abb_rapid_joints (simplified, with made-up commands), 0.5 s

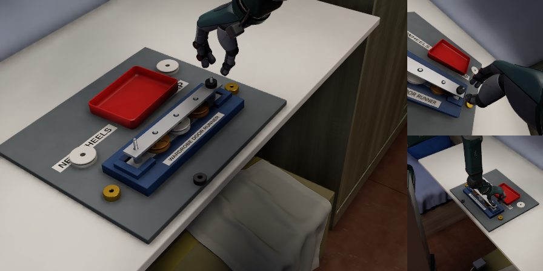R joints 74 69 109 -37 0, 209 -477 102, 2 -4 -100, 26 -96 4, 26, tips 15 28 124, 24 68 125, 6 70 125. Torso joints 937. Base. Camera 600 249 639, -34 -68 -65, -88 47 -3
MoveAbsJ [74.4,68.7,109.5,-37.4,0.5], v10, fine, tool0;
g_MoveTo 26.1;
Set_thumb [15.2,27.9,123.6];
Set_index [23.6,68.4,125.3];
Set_middle [6.2,69.6,124.7];
Set_torso [936.6];
Set_base [0.0,0.0,0.0];

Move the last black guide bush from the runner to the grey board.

MoveAbsJ [72.3,69.1,109.3,-37.4,-0.2], v40, fine, tool0;
g_MoveTo 30.0;
Set_thumb [15.2,24.2,124.3];
Set_index [23.6,69.5,125.0];
Set_middle [6.2,68.6,124.8];
